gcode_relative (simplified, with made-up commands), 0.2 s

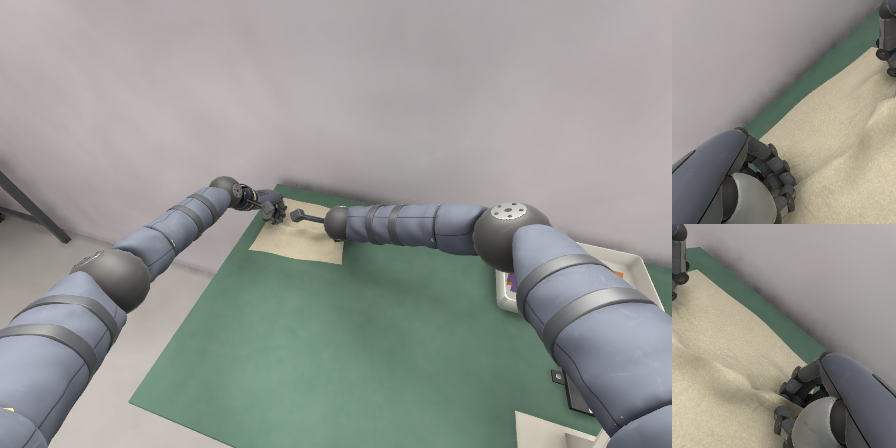R 655 -8 13, 4 6 -100, 98 -21 3, 1, tips 17 48 117, 20 62 123, 4 66 123, -12 66 122, -28 68 109. L 721 173 13, 0 -8 -100, -88 48 -4, 1, tips 17 -46 118, 21 -58 123, 4 -65 123, -13 -64 122, -28 -65 109. Base. Head 0 48. Camera 129 -1 661, 67 0 -74, 0 -100 0

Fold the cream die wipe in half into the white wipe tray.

T1 G91 G1 X-2.2 Y1.0 Z-0.5 A0.0 B0.0 C0.0 S0.0
T1 M100 (thumb) -1.2 -7.9 4.9
T1 M100 (index) -0.4 2.9 1.6
T1 M100 (middle) -0.1 0.6 2.3
T1 M100 (ring) 0.0 -2.9 0.0
T1 M100 (little) 0.9 -2.9 0.0
T2 G91 G1 X-2.5 Y0.4 Z-0.6 A0.0 B0.0 C0.0 S13.1
T2 M100 (thumb) 0.1 8.4 3.1
T2 M100 (index) 0.0 -4.5 2.0
T2 M100 (middle) -0.1 -1.9 1.4
T2 M100 (ring) -0.1 -2.5 0.2
T2 M100 (little) -0.2 -3.0 0.0
